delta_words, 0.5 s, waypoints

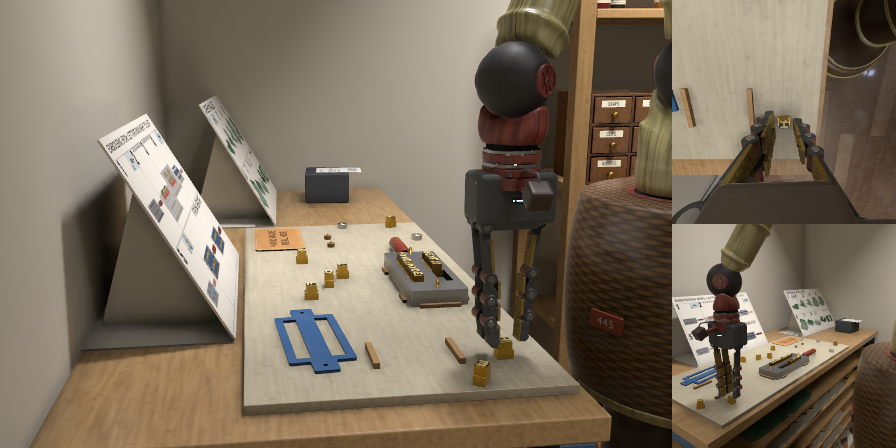R 193 303 797, 0 100 -1, 99 0 16, 26. Base. Camera 1197, 0 22 97, 100 1 0

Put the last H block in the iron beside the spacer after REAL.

R down 7 away 1 tipleft 1 close 15 B500500500
